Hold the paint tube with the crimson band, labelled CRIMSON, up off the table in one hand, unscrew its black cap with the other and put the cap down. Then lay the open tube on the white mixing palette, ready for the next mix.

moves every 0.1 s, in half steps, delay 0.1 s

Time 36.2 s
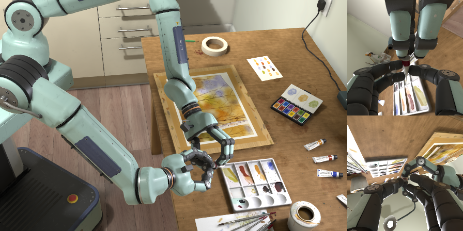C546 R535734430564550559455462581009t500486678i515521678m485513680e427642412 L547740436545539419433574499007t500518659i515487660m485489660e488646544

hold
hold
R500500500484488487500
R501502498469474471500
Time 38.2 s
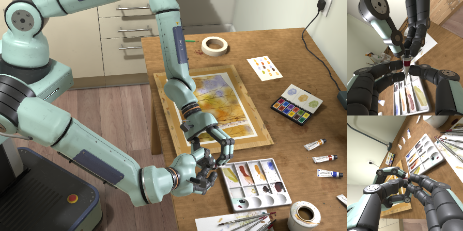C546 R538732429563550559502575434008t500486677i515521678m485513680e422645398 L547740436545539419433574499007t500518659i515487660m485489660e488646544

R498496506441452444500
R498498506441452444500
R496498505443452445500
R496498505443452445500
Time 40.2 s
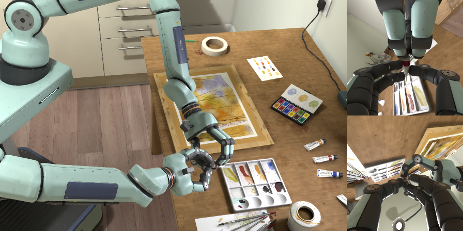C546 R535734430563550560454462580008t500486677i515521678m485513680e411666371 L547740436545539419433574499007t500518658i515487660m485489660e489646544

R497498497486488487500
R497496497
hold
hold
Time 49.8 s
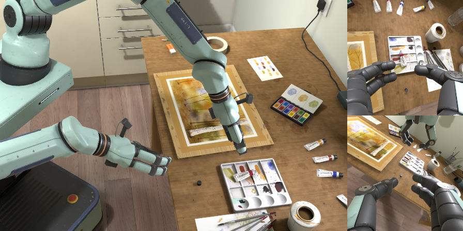C546 R501726430579557522549464420034t500471677i515528678m485527679e390651356 L560727451543588479509472404040t500532658i515469660m485469660e466616501

L492482503
R500500500
L500500500500500500500
L500500500
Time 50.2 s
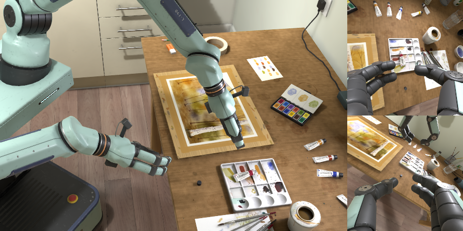C546 R501726430579557522549464420034t500471677i515528678m485527679e390651356 L560725451545587478509471405040t500532658i515469660m485469660e465613502

hold
hold
hold
hold
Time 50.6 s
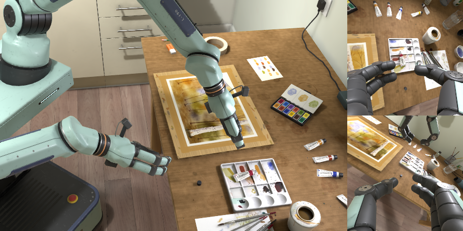C546 R501726430579557522549464420034t500471677i515528678m485527679e390651356 L560725451545587478509471405040t500532658i515469660m485469660e465613502

hold
hold
hold
hold
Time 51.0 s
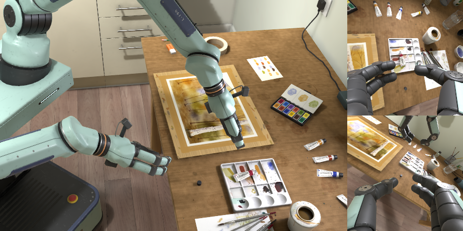C546 R501726430579557522549464420034t500471677i515528678m485527679e390651356 L560725451545587478509471405040t500532658i515469660m485469660e465613502

done
